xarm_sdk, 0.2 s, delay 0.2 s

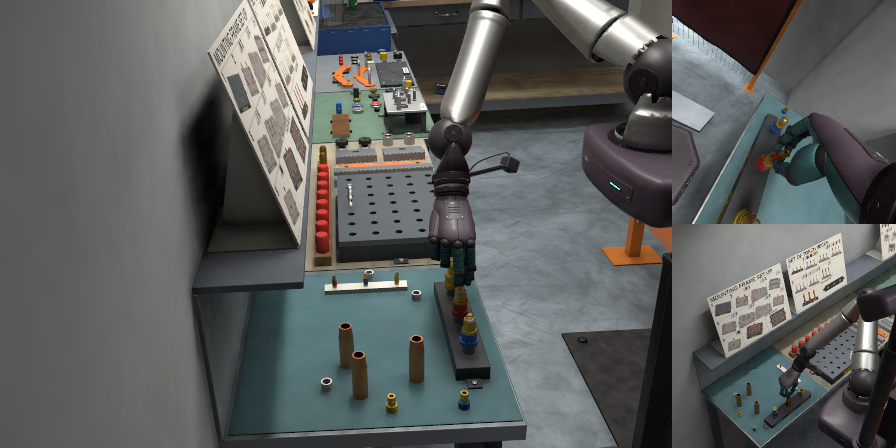R 388 39 118, 0 0 -100, 16 99 0, 9, tips 15 34 124, 25 57 125, 6 59 125, -10 42 56, -22 42 51. Base. Camera 650 1075 753, -5 -89 -45, -100 8 -6
arm.set_servo_cartesian([387.6, 39.4, 117.7, 179.8, -0.1, 171.0])
arm.set_gripper_position(79)
arm.move_thumb(14.8, 33.9, 124.0)
arm.move_index(25.0, 56.7, 125.5)
arm.move_middle(6.4, 59.0, 124.8)
arm.move_ring(-10.0, 42.4, 56.1)
arm.move_little(-21.9, 41.7, 51.2)
base.move(0.0, 0.0, 0.0)

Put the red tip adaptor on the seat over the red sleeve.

arm.set_servo_cartesian([388.3, 40.0, 110.3, 179.2, -0.9, 171.0])
arm.set_gripper_position(0)
arm.move_thumb(17.8, 49.9, 119.0)
arm.move_index(22.4, 48.1, 122.4)
arm.move_middle(5.4, 51.0, 121.8)
arm.move_ring(-10.3, 41.9, 56.4)
arm.move_little(-21.5, 41.7, 51.1)
base.move(0.0, -0.1, 0.0)
